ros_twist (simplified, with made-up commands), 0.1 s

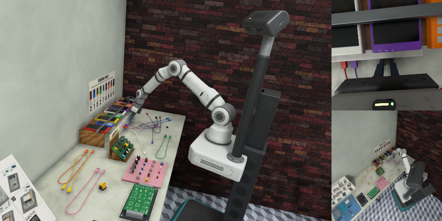R 744 -64 832, 30 11 -95, 32 -95 -1, 15. Base. Camera -156 1207 1549, 40 -84 -37, -87 -47 12

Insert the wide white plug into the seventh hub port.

twist: {linear: {x: 0.002, y: 0.001, z: 0.007}, angular: {x: -0.13, y: 0.31, z: 0.00}}
gripper: {position: 0.000}
cmd_vel: {linear: {x: 0.000, y: 0.000}, angular: {z: 0.00}}
